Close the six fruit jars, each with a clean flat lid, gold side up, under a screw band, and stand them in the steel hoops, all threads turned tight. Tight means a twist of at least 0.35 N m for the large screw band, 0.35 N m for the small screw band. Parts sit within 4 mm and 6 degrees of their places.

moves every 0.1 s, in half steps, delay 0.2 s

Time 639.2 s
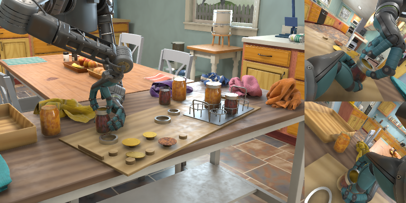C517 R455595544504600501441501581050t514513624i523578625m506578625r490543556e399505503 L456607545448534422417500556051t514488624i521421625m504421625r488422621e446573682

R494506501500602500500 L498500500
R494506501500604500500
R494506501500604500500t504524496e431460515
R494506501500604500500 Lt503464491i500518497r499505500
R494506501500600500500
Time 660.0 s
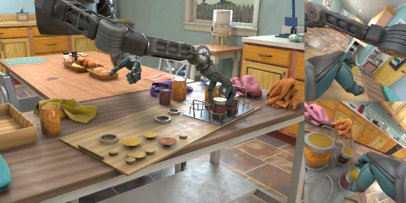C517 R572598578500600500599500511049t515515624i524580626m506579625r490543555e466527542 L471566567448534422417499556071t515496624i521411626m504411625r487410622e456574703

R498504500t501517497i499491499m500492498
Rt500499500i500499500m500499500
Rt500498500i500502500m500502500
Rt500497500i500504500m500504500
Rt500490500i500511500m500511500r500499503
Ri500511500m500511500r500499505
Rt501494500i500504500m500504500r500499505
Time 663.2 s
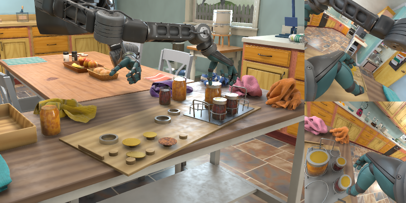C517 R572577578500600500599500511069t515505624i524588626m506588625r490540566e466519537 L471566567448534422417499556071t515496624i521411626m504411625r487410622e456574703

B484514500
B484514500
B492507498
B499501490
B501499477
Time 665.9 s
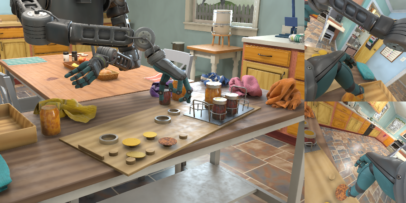C517 R522577520500600500594500467069t515495625i519600625m505556605r490540566e408519529 L426566554419534452449500586071t515496624i521411626m504411625r487410622e471574683

hold
Rm500500497
R500502498t500507501i500495501
R492508485500504498500
R483518466499510494500i500494501
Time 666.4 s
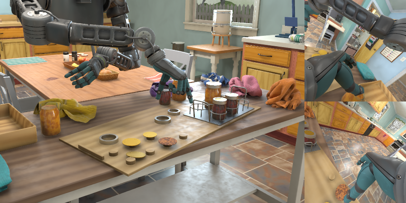C517 R521578519500600500594500466066t515492624i515602625m506544574r490540566e408519529 L426566554419534452449500586071t515496624i521411626m504411625r487410622e471574683

R470532440497516492500
R461542421495520491500
R457546411495522491500
R455548409495524491500
R455550407495524491500e471516496
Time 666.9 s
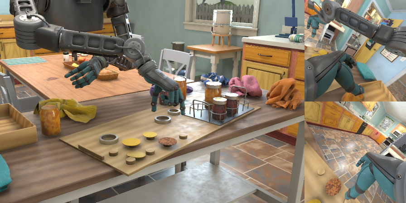C517 R513586503506600497588493453061t515495624i515598625m506544574r490540566e400524527 L426566554419534452449500586071t515496624i521411626m504411625r487410622e471574683

R455550407493522491500e478514499
R459548411493522491500e487522506
R463548418493522491500e493522509
R472544443493518493500
R483536468495512495500
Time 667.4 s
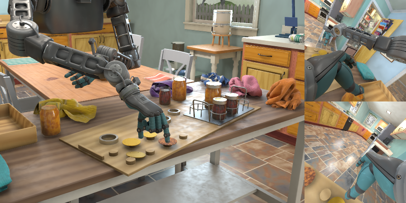C517 R501601477514598488574482435061t515495624i515598625m506544574r490540566e395529527 L426566554419534452449500586071t515496624i521411626m504411625r487410622e471574683

R494520487497506496500
hold
hold
hold
R500500500
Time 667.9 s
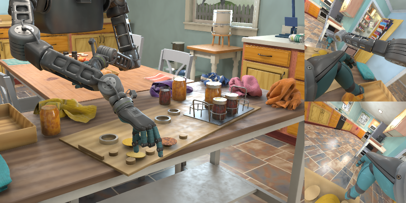C517 R500605474515598486571479433061t515495624i515598625m506544574r490540566e396531529 L426566554419534452449500586071t515496624i521411626m504411625r487410622e471574683

hold
R500506498
R500518498
R498528502
R497528506
R498520512
R497510519
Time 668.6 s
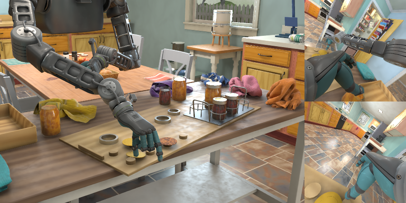C517 R499610475515598486571479433061t515495624i515598625m506544574r490540566e397534530 L426566554419534452449500586071t515496624i521411626m504411625r487410622e471574683

R497492519
R498472512
R499456504
R500452498
R500464498
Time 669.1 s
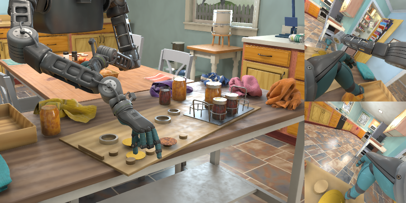C517 R499605478515598486571479433061t515495624i515598625m506544574r490540566e393533529 L426566554419534452449500586071t515496624i521411626m504411625r487410622e471574683

hold
hold
R500502500
hold
R495502509502498502500t500509499i500489497 L498510498t500511501i500489500m500488500r501488500
R485506524505494507500t500513493i500487493e487490492 L492528497502502498500t500512500i500487499m500487500
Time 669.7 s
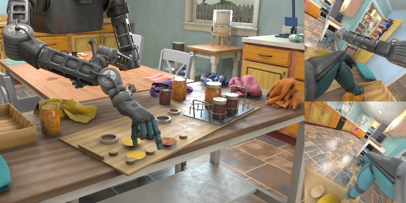C517 R499601477515598486571479433061t515495624i515598625m506544574r490540566e391531527 L426566554419534452449500586071t515496624i521411626m504411625r487410622e471574683

R472516544510488513500t500512492i500490493e476486487 L485556494501504496500i500491499r500490499
R463522566514480516500t500513500i500491501m500500499r500500499 L487584492503506494500
R463528568515480518500t500499500i500499496m500499500r500500501 L491602495503506494500i500499500
R474530548512484516500t500502498i500499499r500500501 L496608499503506494500
R487524526510490511500t501512494i501489497m500500498r500500499 L502596500503506494500
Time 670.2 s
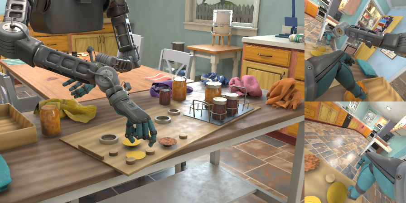C517 R491605490505600496580494441035t515512621i515581620m506544574r490540565e385529525 L423583552419538456453500588095t515508624i521398625m504398625r487397621e473573682

Rt502524493i502479497m500500497r500500497 L504568499503504494500
Ri502481496m500500497 L502538500
R500500500t499489502i499510500m500500502r500500501 L498516500
Rt499484500i499512495m500500502r500500503 L500504500
Rt498482500i498518500m500500503
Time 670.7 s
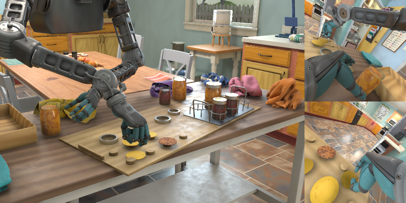C517 R489608494500600500583500444007t517532613i517563615m506543571r490540563e385529525 L423599552419542459455500589096t515509624i521398625m504398625r487397621e476572679

Rt499491499r500500501
hold
R500502500
R500514500
R500528498
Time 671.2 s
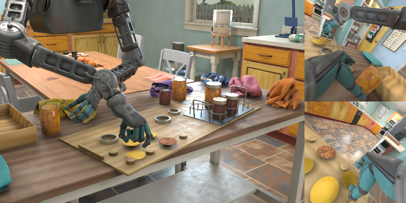C517 R489608494500600500583500444039t515510615i515584616m506543575r490540566e385529525 L423600552419542459455500589096t515509624i521398625m504398625r487397621e476572679

R500536500
R500538500
R500530498
R500522500
R500512500
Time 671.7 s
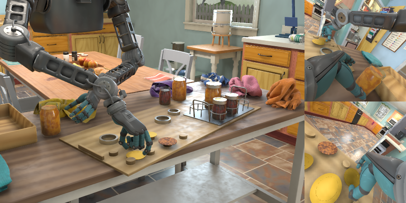C517 R489616494500600500583500444039t515510615i515584616m506543575r490540566e388533527 L423599552419542459455500589096t515509624i521398625m504398625r487397621e476572679

hold
hold
R498504500t500503496i500497495
Rt500504500i500497500m500500499
Rt501507499i501494500m500500497r500500497
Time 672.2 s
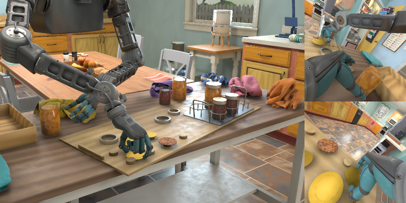C517 R489618494500600500583500444038t515510614i515583614m506543575r490540566e388533528 L423599552419542459455500589096t515509624i521398625m504398625r487397621e476572679

hold
Ri501496499m500500497r500500497
R498502502t500504499m500500497r500500497
Rm500500497r500500497
R500500502m500500497r500500497
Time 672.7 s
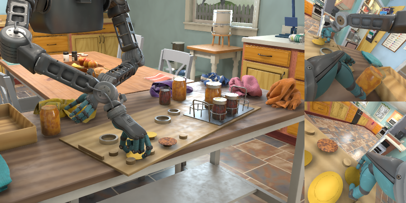C517 R489618493500600500583500444034t515513613i515580614m506543570r490540562e388533528 L423599552419542459455500589096t515509624i521398625m504398625r487397621e476572679

hold
R500498500m501500497r500501498
R500498500
R500498500
R500498500m500501498r500501499
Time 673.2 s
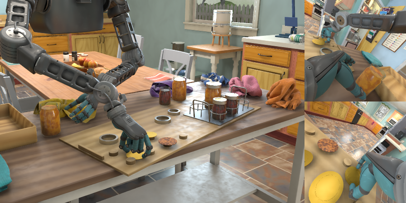C517 R489618494500600500583500444034t515513612i515580614m506543566r490541559e388533528 L423599552419542459455500589096t515509624i521398625m504398625r487397621e476572679

R500496500
hold
R500496500
R500494500
R500488500
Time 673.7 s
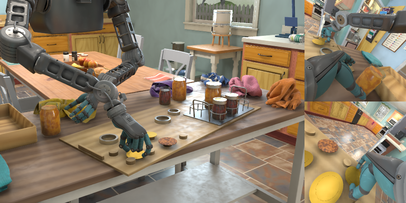C517 R489617494500600500583500444034t515513612i515580614m507544564r490542558e388533527 L423599552419542459455500589096t515509624i521398625m504398625r487397621e476572679

R500480500
R496460501e484478486
R489442508500498500500e471470480
R464442519500490500500e442468478
R438452535500480500500e420466479
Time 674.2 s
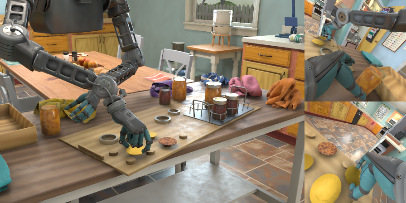C517 R489610494500600500583500444034t515513612i515580614m507544564r490542558e384529524 L423600552419542459455500589096t515509624i521398625m504398625r487397621e476572679

R421464545500468502500
R420470549500458502500
R420472549502452500500
R418472548502452500500
R418472548502454500500
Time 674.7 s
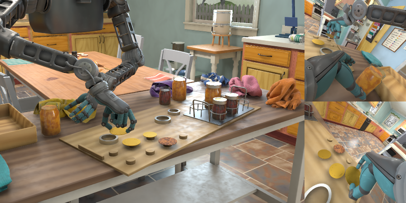C517 R469598506500600499596500473034t515513612i515580614m507544564r490542558e361519521 L423599552419542459455500589096t515509624i521398625m504398625r487397621e476572679

R418474550502454500500
R420474549502452500500
R420472547502452500500
R420472547502452500500
R418474548500452502500
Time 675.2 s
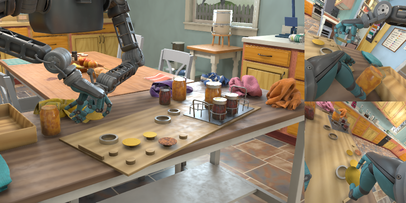C517 R449591518500600500599500512034t515513612i515580614m507544564r490542558e341509524 L423599552419542460455500589096t515509624i521398625m504398625r487397621e476572679

R420472547500454502500
R420472547502454500500
R418472548502452500500
R420472547502452500500
R420474547500452500500
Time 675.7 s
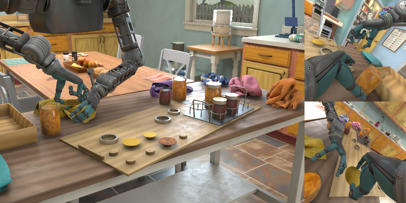C517 R427583531500600500585500552034t515513612i515580614m507544564r490542558e326499531 L423599552419542460455500589096t515509624i521398625m504398625r487397621e476572679

R421478545500454502500
R434490537502464502500e469480524
R453504527502474500500e482494517
R476506513502484500500
hold
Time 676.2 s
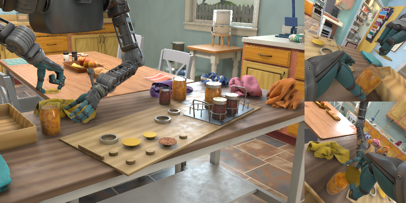C517 R407578543501600500558500582034t515513612i515580614m507544564r490542558e317492538 L423600552419542460455500589096t515509624i521398625m504398625r487397621e476572679

R500500498500500502500
hold
hold
R500520498497500496500
R500540498493500495500
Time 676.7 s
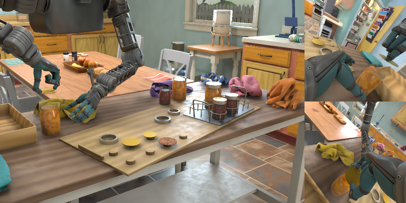C517 R406578543500600500556500583034t515513612i515580614m507544564r490542558e317492538 L423599552419542459455500589096t515509624i521398625m504398625r487397621e476572679

R498548498493500493500
R500546498493500493500
R500536500
R500522500
R500510500
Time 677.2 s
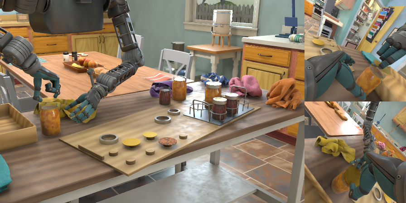C517 R406589543505600495555501583034t515513612i515580614m507544564r490542558e318494537 L423599552419542459455500589096t515509624i521398625m504398625r487397621e476572679

hold
hold
hold
Rt501503501i500498501m500500501
Rt501499506i499502506m500499505r500499503
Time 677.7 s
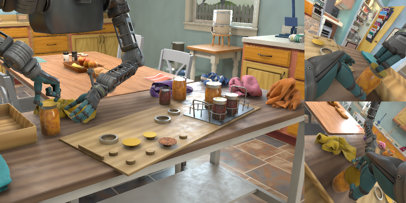C517 R406590543505600495555501583034t515513612i516580613m507544564r490542558e319494536 L423599552419542459455500589096t515509624i521398625m504398625r487397621e476572679

Rt503495509i500504509m500498508r500499505
Rt501492508i500507508m500499508r500499506
Rt499493505i500509506m499501505r500499506
Ri499515505
Ri499516504
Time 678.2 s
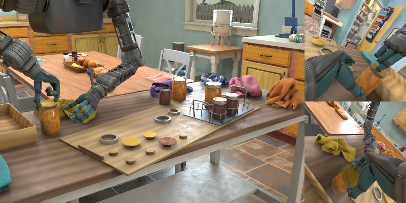C517 R406589542506600496555500583041t516505622i516579621m506543573r490540564e318494537 L422599552419542459455500589096t515509624i521398625m504398625r487397621e476572679

Ri500513502
Ri501501501
Ri502495502
Ri502491502
Rt499500500i503488502
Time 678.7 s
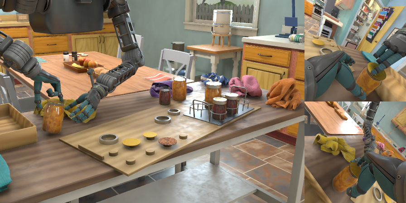C517 R406589543506600496556499583054t515504623i513602623m506544574r490540566e318494537 L423599552419542459455500589096t515509624i521398625m504398625r487397621e476572679

R496500501i503486502
R494482499i503486501
R496466501496500503500i502489500
R500456502i501497500
R500464500i499503500
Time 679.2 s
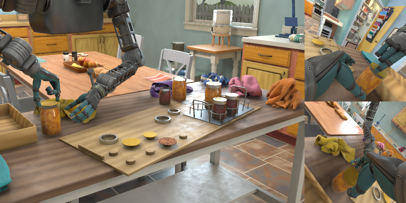C517 R406585543506600495556501583046t514504623i516585625m506544574r490540566e317492538 L423600552419542460455500589096t515509624i521398625m504398625r487397621e476572679

R500482498
Ri499503499
Rt501500500
hold
Ri500502500m500500501
Rt501496501i502506502m500500512
